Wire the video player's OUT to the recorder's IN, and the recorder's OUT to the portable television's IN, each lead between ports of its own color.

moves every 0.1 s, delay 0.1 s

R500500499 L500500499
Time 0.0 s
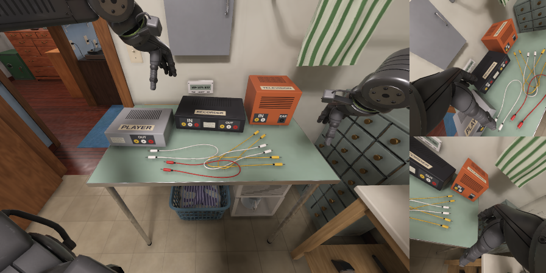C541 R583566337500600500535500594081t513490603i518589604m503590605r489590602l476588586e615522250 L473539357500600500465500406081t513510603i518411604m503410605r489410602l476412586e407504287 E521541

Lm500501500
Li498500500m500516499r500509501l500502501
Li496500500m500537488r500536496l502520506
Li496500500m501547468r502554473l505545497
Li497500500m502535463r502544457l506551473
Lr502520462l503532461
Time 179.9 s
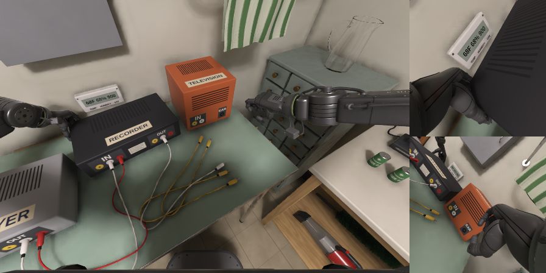C550 R541587350480591536429461558013t515521591i514558591m505537562r492534555l482533550e617524276 L379610351501600501509501400051t508502605i509413603m505463558r491466552l482467547e376552255 E500550

Lt504489501i504517503
Lt504488501i504518503m500500498r500499498
L505503498t504488502i504518503l500500499
Lt504489501i503517502
Lt504493501i503513502m500499498r500500498l500499498
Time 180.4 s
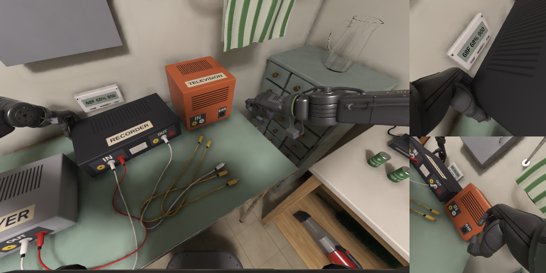C550 R541587350480591536429461558013t515521591i514558591m505537562r492534555l482533550e617524276 L379610351501600501508501400044t508497605i509419605m505463556r491465549l482466545e376552255 E500550

Lt505496501i503509502
Lt505500501i503506502
Lt505502500i503503501
Lt504501500i502503501m500501501r500500501l500501501
Lt503494501i501508501
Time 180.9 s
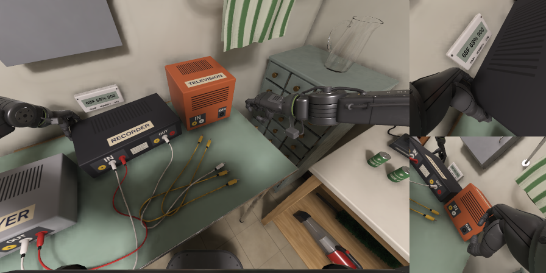C550 R541587350480591536429461558013t515521591i514558591m505537562r492534555l482533550e616524276 L379610351501600501508500400046t509500605i511419605m505462554r492465548l482465543e375552255 E500550

Lt502490501i501511501
L500502500t502495501i501506501m500499499r500499499
L496502501t503499501i501502501l501499499
L493498502t503502500i501500500m501500500r499500500l501500500
L493490502t503502500i501499500m500501502r500501502l501500501
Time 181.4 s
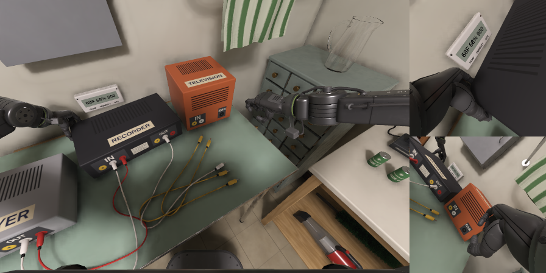C550 R541587350480591536429461558013t515521591i514558591m505537562r492534555l482533550e616524276 L379611351501600500508500400044t511499606i511423606m505462554r492464548l482465544e375552255 E500550

L495479502t501497500i501504501
L497468500t501504499i501495500m500500505r500502507l500501503
L499469499t500505499m500500505
L500478499i500495499m500500505
Lm500500504l500500501
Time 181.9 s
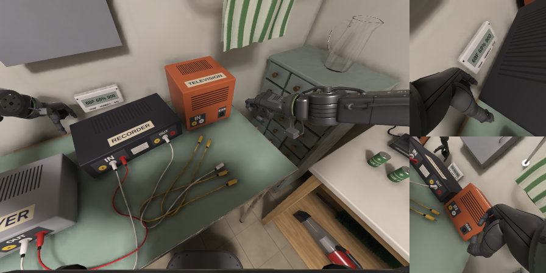C550 R541587349480591536429461558013t515521591i514558591m505537562r492534555l482533550e616524276 L377601352500600500508500400049t513502605i513419606m505463559r491467555l482467547e375551255 E500550

Ll500500501
L500500499l500500501
Ll501501503
L507500499501498499500t500497497i500505494
R500502499 L517500500501495498500t500492493i500511488
R500504499 L532499501502490497500t500489487i500511486
